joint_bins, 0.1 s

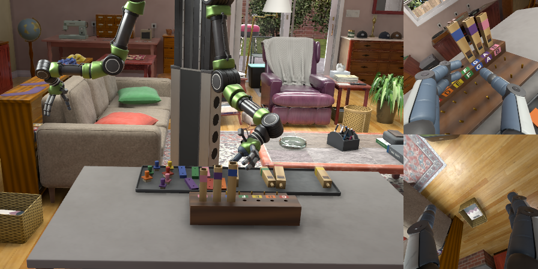R joints 55 13 78 -35 -112 -62, 274 -599 115, 0 0 -100, 100 0 0, 126, tips 0 -75 146, 12 74 147, -12 74 147. L joints 63 8 69 57 -86 -26, 474 565 143, 94 17 -31, 0 -87 -49, 33, tips 0 25 145, 12 -25 147, -12 -25 146. Torso joints 786. Base. Camera 1790 1198 722, -81 -49 -31, -53 85 3

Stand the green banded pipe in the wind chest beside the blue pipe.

128 128 128 128 128 128 255 128 128 128 128 128 128 128 128 128 130 127 137 105 118 110 68 128 128 128 128 128 128 128 128 128 128 128 128 128
